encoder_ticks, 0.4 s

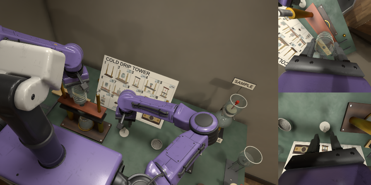R joints 99 31 65 114 -68 -81 89, 407 -68 811, 0 -1 -100, -27 96 -1, 36. L joints 169 23 30 128 -12 -67 110, 365 143 1009, 0 0 -100, -71 70 0, 59. Torso joints 698. Base. Camera -60 -224 1729, 59 14 -79, 37 -92 11
3175,2398,2790,3342,1277,1122,3062,36,3968,2307,2395,3503,1911,1280,3298,59,698,0,0,2048

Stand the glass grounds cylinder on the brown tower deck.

3175,2399,2790,3343,1277,1122,3062,36,3934,2338,2424,3517,1861,1280,3350,48,697,0,0,2048
